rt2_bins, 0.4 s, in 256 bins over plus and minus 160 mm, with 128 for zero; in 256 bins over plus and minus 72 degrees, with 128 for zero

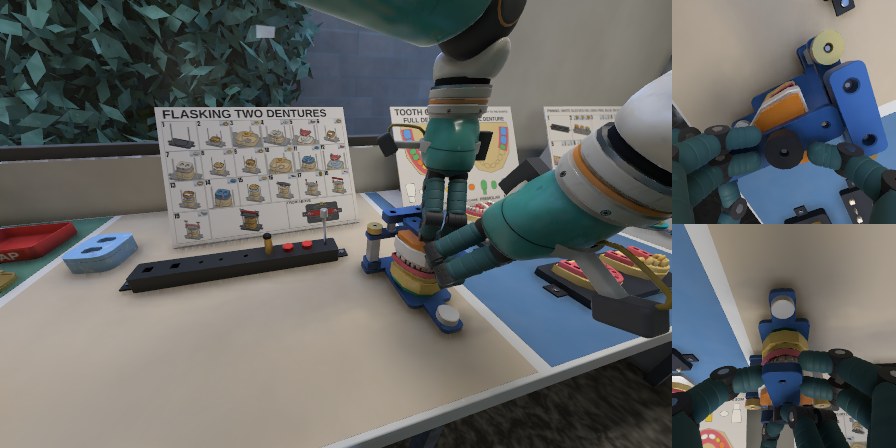R 413 -151 896, 51 13 -85, -26 97 -1, 25, tips 0 -23 130, 12 19 131, -12 20 130. L 478 -133 911, 0 -1 -100, 97 -23 0, 35, tips 0 27 129, 12 -25 130, -12 -25 131. Base. Head 0 28. Camera 199 0 1069, 88 0 -47, 0 -100 0

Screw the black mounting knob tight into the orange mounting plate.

0 128 128 128 128 128 128 235 128 128 128 128 128 128 128 128 128 128 129 127 129 128 212 184 128 128 128 128 128 128 128 128 128 128 128 128 128 128
